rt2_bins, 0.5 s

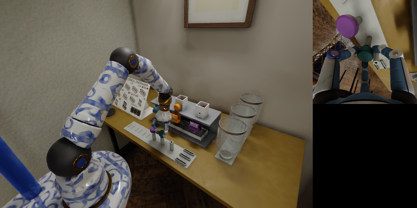R 519 27 103, -22 2 -97, 41 -90 -11, 36, tips 0 -24 146, 24 14 146, -23 13 146. Base. Camera -14 -400 716, 65 55 -52, 60 -79 -8

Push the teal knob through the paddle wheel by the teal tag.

0 129 128 175 128 128 128 217 128 128 128 128 128 129 128 128 128 128 128 128
